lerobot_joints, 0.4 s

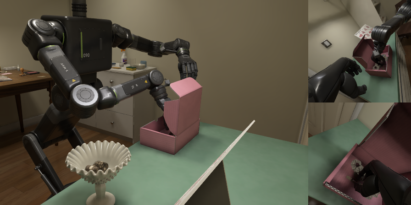R joints 50 7 -69 91 17 -91 69, 470 48 809, -8 0 -100, 100 -2 -8, 6, tips 15 32 124, 16 62 126, 6 43 74, -10 40 66, -21 39 60. L joints 38 72 -35 118 94 -45 -19, 437 234 981, 19 -24 -95, -60 74 -31, 40, tips 15 -19 124, 21 -75 125, 4 -74 125, -12 -75 122, -28 -77 109. Torso joints 297. Base. Camera 883 -808 1209, -48 83 -29, 86 51 3
{"right_j1.pos": 50.3, "right_j2.pos": 7.2, "right_j3.pos": -68.6, "right_j4.pos": 90.9, "right_j5.pos": 17.3, "right_j6.pos": -90.5, "right_j7.pos": 68.6, "right_grip.pos": 6, "right_thumb_x.pos": 14.9, "right_thumb_y.pos": 31.8, "right_thumb_z.pos": 124.1, "right_index_x.pos": 15.6, "right_index_y.pos": 62.2, "right_index_z.pos": 125.8, "right_middle_x.pos": 6.3, "right_middle_y.pos": 43.4, "right_middle_z.pos": 74.0, "right_ring_x.pos": -9.7, "right_ring_y.pos": 40.3, "right_ring_z.pos": 66.2, "right_little_x.pos": -21.2, "right_little_y.pos": 38.9, "right_little_z.pos": 59.9, "left_j1.pos": 37.6, "left_j2.pos": 72.5, "left_j3.pos": -34.8, "left_j4.pos": 118.2, "left_j5.pos": 93.9, "left_j6.pos": -45.4, "left_j7.pos": -19.3, "left_grip.pos": 42, "left_thumb_x.pos": 14.7, "left_thumb_y.pos": -19.4, "left_thumb_z.pos": 124.1, "left_index_x.pos": 20.7, "left_index_y.pos": -74.6, "left_index_z.pos": 125.3, "left_middle_x.pos": 4.2, "left_middle_y.pos": -73.9, "left_middle_z.pos": 125.3, "left_ring_x.pos": -12.0, "left_ring_y.pos": -74.9, "left_ring_z.pos": 121.7, "left_little_x.pos": -27.9, "left_little_y.pos": -76.7, "left_little_z.pos": 109.4, "t1.pos": 296.9, "forward.pos": 0.0, "left.pos": 0.0, "turn_left.pos": 0.0}

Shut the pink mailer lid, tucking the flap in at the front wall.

{"right_j1.pos": 54.0, "right_j2.pos": 15.6, "right_j3.pos": -67.1, "right_j4.pos": 109.6, "right_j5.pos": 18.0, "right_j6.pos": -96.0, "right_j7.pos": 65.9, "right_grip.pos": 7, "right_thumb_x.pos": 14.8, "right_thumb_y.pos": 31.9, "right_thumb_z.pos": 124.1, "right_index_x.pos": 15.5, "right_index_y.pos": 62.2, "right_index_z.pos": 125.8, "right_middle_x.pos": 6.3, "right_middle_y.pos": 43.4, "right_middle_z.pos": 74.0, "right_ring_x.pos": -9.8, "right_ring_y.pos": 39.8, "right_ring_z.pos": 66.0, "right_little_x.pos": -21.0, "right_little_y.pos": 38.9, "right_little_z.pos": 59.9, "left_j1.pos": 37.6, "left_j2.pos": 72.4, "left_j3.pos": -34.8, "left_j4.pos": 118.2, "left_j5.pos": 93.8, "left_j6.pos": -45.4, "left_j7.pos": -19.2, "left_grip.pos": 42, "left_thumb_x.pos": 14.4, "left_thumb_y.pos": -18.5, "left_thumb_z.pos": 124.2, "left_index_x.pos": 20.6, "left_index_y.pos": -73.9, "left_index_z.pos": 125.4, "left_middle_x.pos": 4.2, "left_middle_y.pos": -74.1, "left_middle_z.pos": 125.3, "left_ring_x.pos": -12.0, "left_ring_y.pos": -74.7, "left_ring_z.pos": 121.6, "left_little_x.pos": -27.9, "left_little_y.pos": -76.6, "left_little_z.pos": 109.4, "t1.pos": 297.1, "forward.pos": 0.1, "left.pos": -0.1, "turn_left.pos": 0.0}
